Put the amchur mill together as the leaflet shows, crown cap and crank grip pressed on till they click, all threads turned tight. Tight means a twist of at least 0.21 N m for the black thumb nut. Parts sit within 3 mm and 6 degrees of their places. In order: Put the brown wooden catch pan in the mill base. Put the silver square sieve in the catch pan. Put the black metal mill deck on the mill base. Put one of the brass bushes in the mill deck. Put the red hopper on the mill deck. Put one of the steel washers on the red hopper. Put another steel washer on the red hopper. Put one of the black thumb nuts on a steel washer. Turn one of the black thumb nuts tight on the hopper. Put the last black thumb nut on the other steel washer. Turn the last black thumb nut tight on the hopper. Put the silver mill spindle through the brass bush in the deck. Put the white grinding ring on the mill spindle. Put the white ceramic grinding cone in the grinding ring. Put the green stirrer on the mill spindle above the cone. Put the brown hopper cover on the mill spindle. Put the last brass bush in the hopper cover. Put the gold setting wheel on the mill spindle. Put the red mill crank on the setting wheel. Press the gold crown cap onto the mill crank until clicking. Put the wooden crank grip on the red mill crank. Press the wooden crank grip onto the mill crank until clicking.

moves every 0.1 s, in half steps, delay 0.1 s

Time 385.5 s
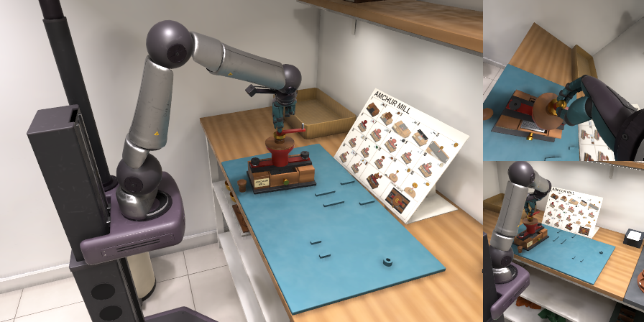C530 R524630526502600504501496600012t515534623i524560625m506562625r490543556l478542551e458543453

R498498498500500500500
hold
hold
hold
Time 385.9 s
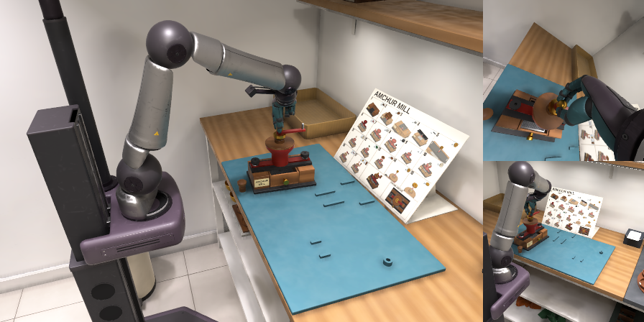C530 R524630525502600504501496600012t516534623i524559625m506562625r490543556l478542551e458544453

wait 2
R500498496
R500498494t502518493i498490496m500491496
Rt501506498i499497499m500497499
R500498494t500499500i500501500m500501500
Rt500497500i500503500m500503500
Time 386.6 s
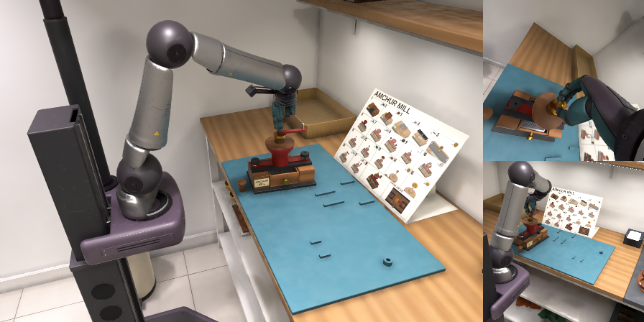C530 R524630525502600504501496600013t516533623i525559625m506563625r490543556l478542551e458543453

Rt500496500i500505500m500505500
Rt500492500i500509500m500507500r500498504l501498503
Ri499508500m500505500l500499503
Rt499496501i499504500m500501500r500498507l500499504
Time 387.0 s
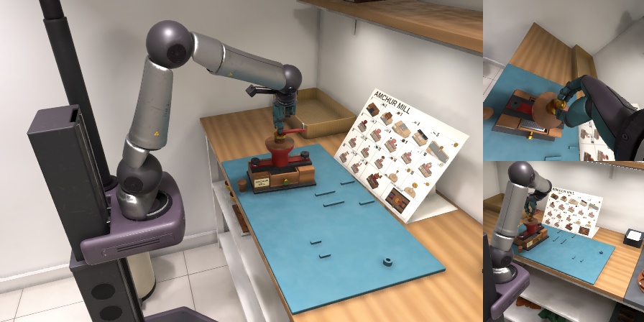C530 R524630525502600504501496600021t516530624i525564625m506567625r490543556l478542551e458543453

R498494498t499494501i499506500m500504500r500499504l500499502
R498476498500504500500t500492500i500507500m500507500r500500504l501498504
R496456498500512500500t500493500r500500502l501499504
R484446494498532500500r500500502l501499503
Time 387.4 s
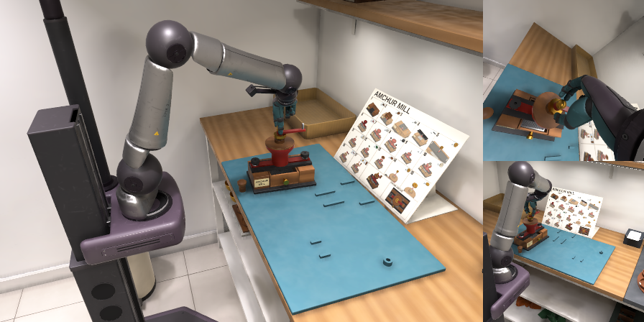C530 R524629525502600504501496600039t515520624i524574625m506574625r490541563l478540556e458543453

R470450488498554500500r500500502l500500502
R456468484498572500500
R448484480500582500500
R446500478500588502500
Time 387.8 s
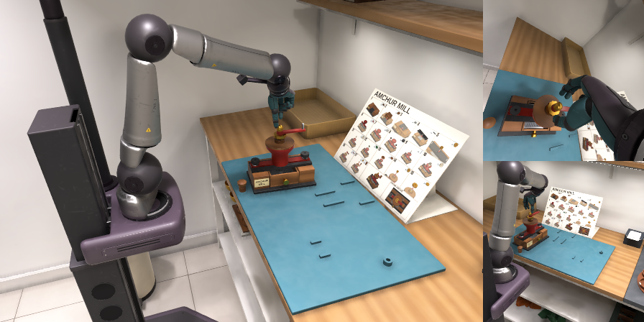C530 R521622524502600503524497597046t515516624i524577625m506577625r490541566l478539559e445539454

R446508478500588502500r500499500
R452510480500584500500
R456510484500580500500
R460512486500576500500
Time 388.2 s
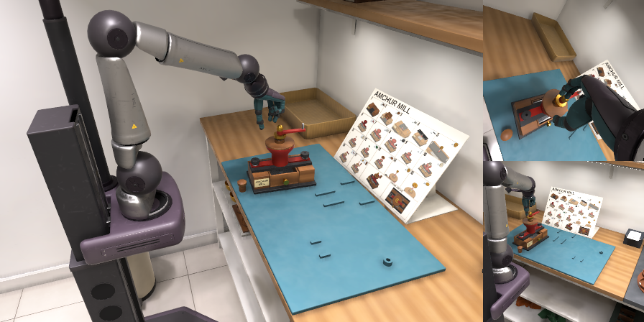C530 R513623520502600501566498575046t515516624i524577625m506577625r490540566l478539560e426537455

R462512486502574500500
R464514486502576500500e458504510
R462514484500580500500
R462516482500586502500
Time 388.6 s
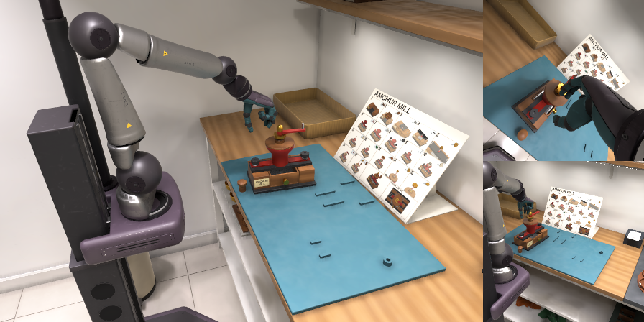C530 R506625518502600500590498543046t515516624i524577625m506577625r490540566l478539560e417538455

R460518482500590500500
R462520482500592500500
R462522482500592500500
R464526484502592500500
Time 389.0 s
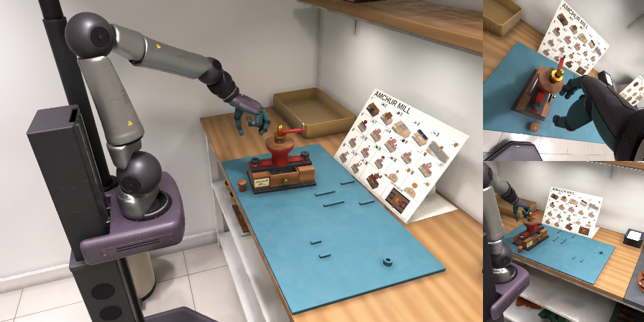C530 R500628516501600499600499498046t515516624i524577625m506577625r490540566l478539560e416538457

R466530484502592500500
R468538486500592500500
R472548486500592500500
R474560488500588500500
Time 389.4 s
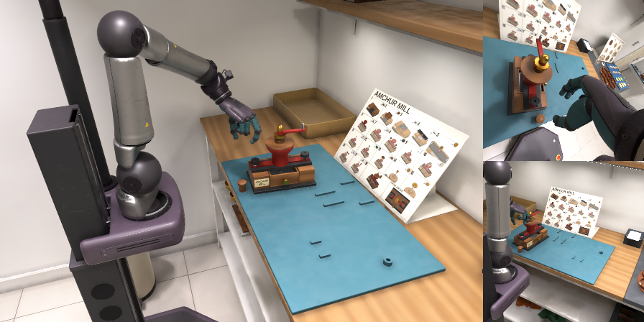C530 R494633514500600500587500451046t515516624i524577625m506577625r490540566l478539560e437538454

R478580490500578502500
R482598492500564502500e624550556
R490614494498542502500e614556556
R494618494e600556554
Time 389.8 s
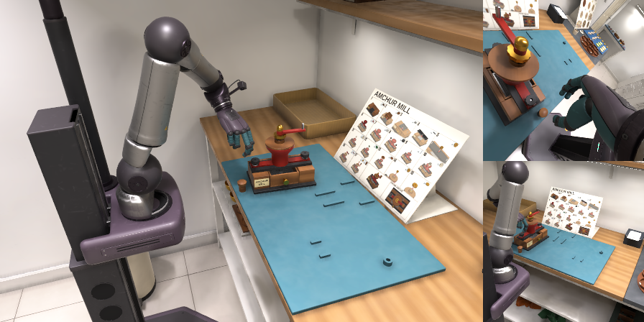C530 R491644513500600501558500418046t515516624i524577625m506577625r490540566l478539560e458544461

R496604496e574548546
R496578496e552536534
R496548498
R498526498
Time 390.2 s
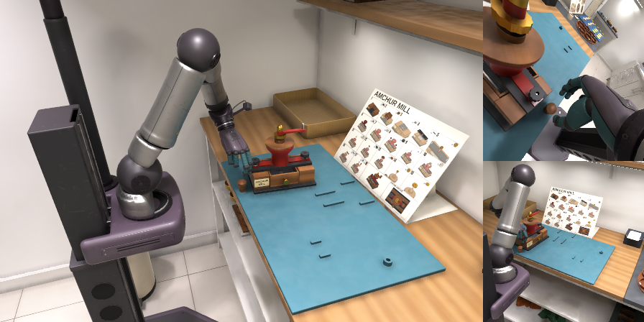C530 R490661512500600500550500413046t515516624i524577625m506577625r490540566l478539560e472552469

hold
hold
hold
hold
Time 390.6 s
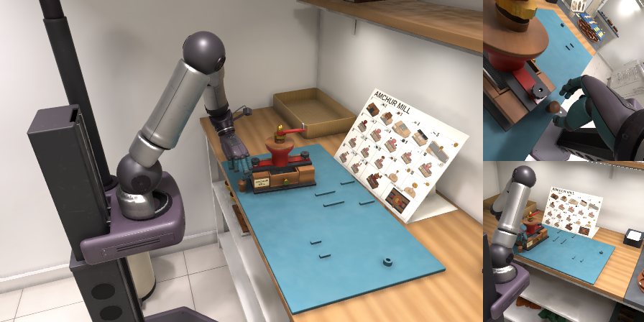C530 R490664512500600500550500413046t515516624i524577625m506577625r490540566l478539560e474553470

hold
R498502496
R500518496
R500536494
R500544494
R498542494
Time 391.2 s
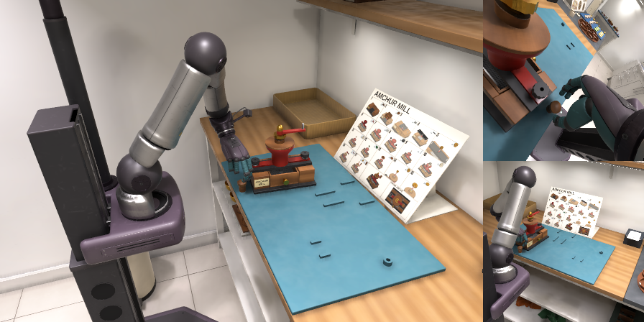C530 R491666512500600500550500413046t515516624i524577625m506577625r490540566l478539560e475554471

R498528496
R498516496
hold
Rt500505500i500495500m500495500
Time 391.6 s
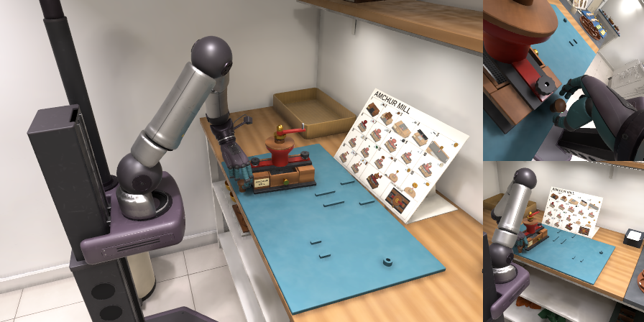C530 R490672512500600500550500413046t515516624i524577625m506577625r490540566l478539560e478557474

hold
Rt500505500i500495500m500495500
Rt500504500i500496500m500495500
Rt500504500i500496500m500495500
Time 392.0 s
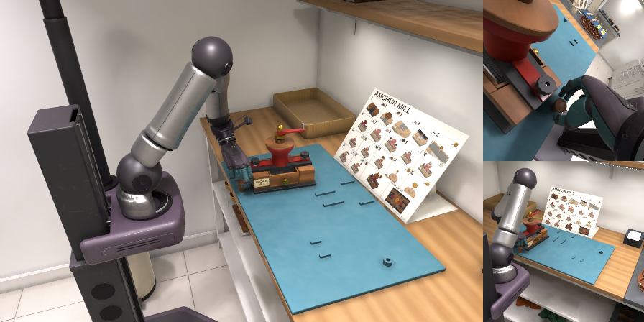C530 R491672512500600500550500413037t515521624i524572625m506572625r490540566l478539560e478557474

Rt500504500i500496500m500495500
Rt500504500i500496500m500495500
Rt500505500i500496500m500495500
Rt500501500i499500500m500499500
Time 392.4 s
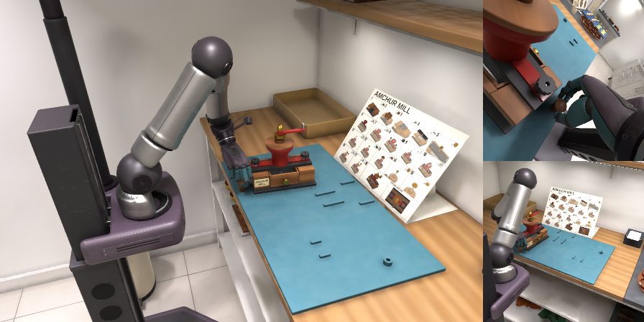C530 R491672512500600500550500413028t515524625i524568625m506567625r490540566l478539560e478557474

Rt500509498i499497499m500497498r500500499l501500499
Rt501517495i499493498m500493497r500500497l501500497
Rt502523493i499490497m500490496
Rt502521493i499490497r500500497l501500497
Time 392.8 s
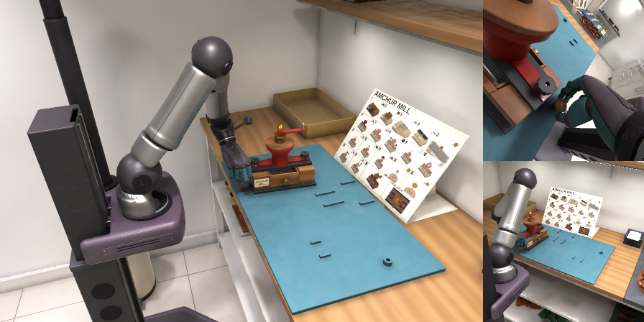C530 R491672512500600500550500413025t515527624i524567625m506566625r490540564l479539558e478557474

Ri499489497m500489496r500500497l501500497
hold
Ri498489497m499489496r500500497l500500498
Rr500501497l500500498
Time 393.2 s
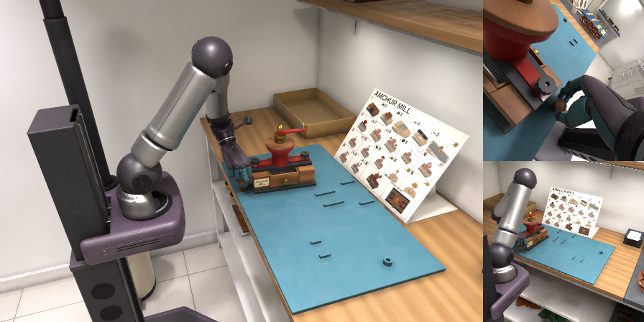C530 R491672512500600500550500413024t515527624i524566625m507566625r490540561l479539555e478557474

hold
hold
R498478498r500501498l500501499e494492488
R498456498e480480476
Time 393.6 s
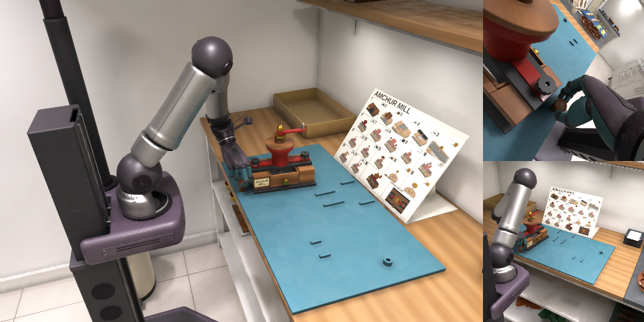C530 R491672512500600500550500413024t515527624i524567625m506566625r490540558l479539553e478557474

R500420498e456462462
R500394498t501520494r499501499l500501499e436448452
R500368498e416440446
R498352498e402440444
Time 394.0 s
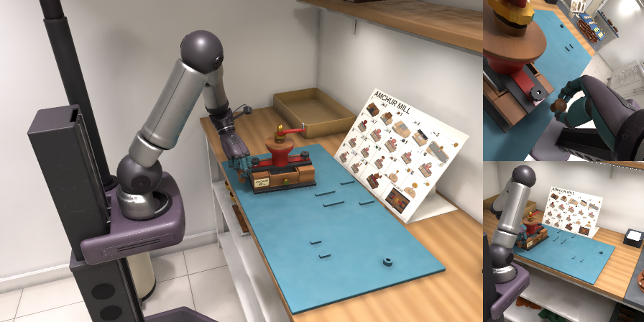C530 R491660512500600500550500413024t515527624i524567625m506566625r490542556l478541551e473552469

R500342498e396444446
R506340500e400454456
R528346506e428470470
R554360516e468488484
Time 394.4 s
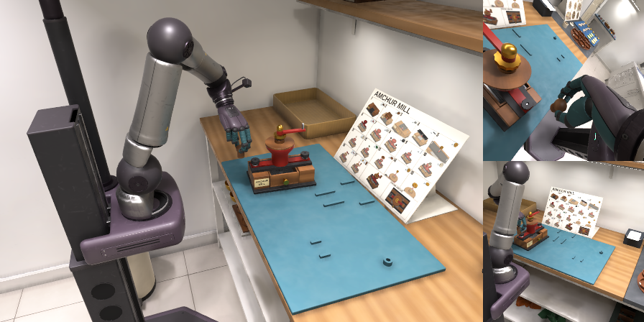C530 R491636512500600500550500413024t515527624i524566625m506566625r490542556l478541551e457543460

R590386528e524508502
R618414536e566526518
R638438540e594540530
R648452544e602552542
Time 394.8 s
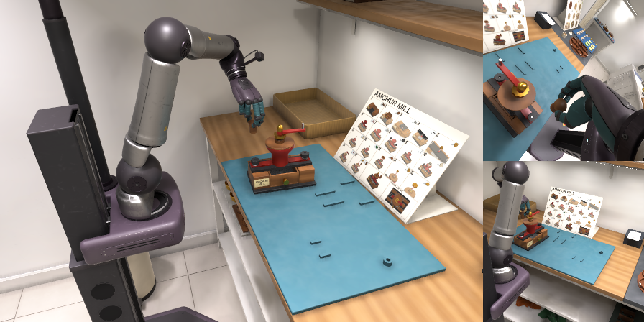C530 R505618517500600500550500413024t515527624i524566625m506566625r490542556l478541551e456543459

R650458544e594556554
R650462544500502498500e578556570
R644468542
R630480538e554556582
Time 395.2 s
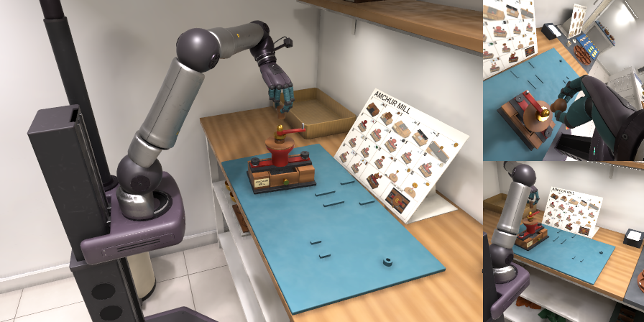C530 R528611524499600500550501413024t515527624i524566625m506566625r490542556l478541551e471551467

R596506528e538546564
R558528516e524532540
R526530508
R510520500
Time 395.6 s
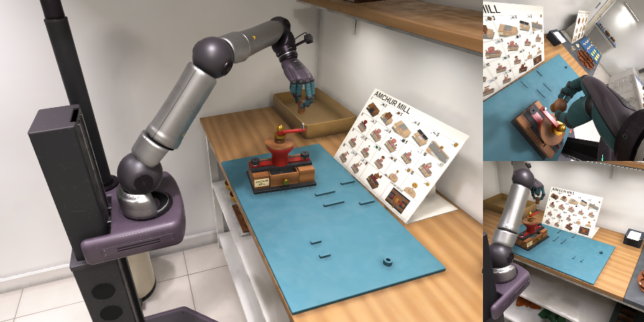C530 R543611529499600500549500413024t515527624i524566625m506566625r490542556l478541551e478558477

hold
hold
hold
R500500498
hold
